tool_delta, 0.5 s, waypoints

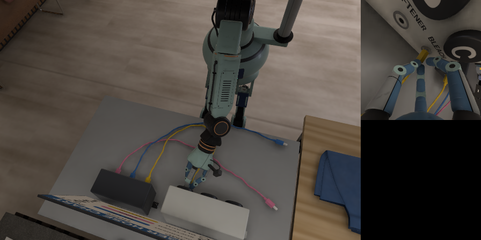R -31 949 300, -40 70 -59, -91 -38 16, 8, tips 0 -9 150, 19 11 146, -5 2 148. Base. Camera 1864, -6 85 52, 100 7 0

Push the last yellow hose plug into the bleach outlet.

R501501505500500500521t500478501i500499500m493504500 B501500500
